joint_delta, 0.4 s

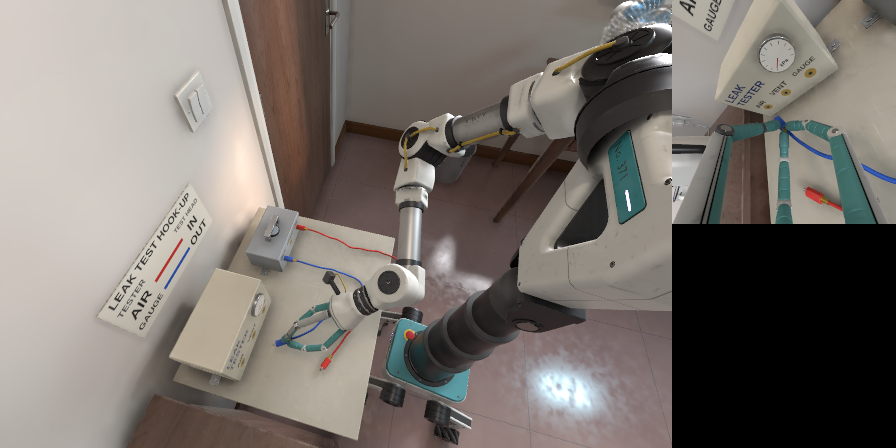R joints 43 19 -111 106 -24 -62 -90, 425 201 75, 65 51 -56, -45 -34 -83, 8, tips 0 -13 200, 8 5 200, -8 5 200. Torso joints 495. Camera 272 318 828, 19 -51 -84, -93 -36 1

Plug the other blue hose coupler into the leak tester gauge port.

R430457540472478318562499t500500500i485498495m516499495
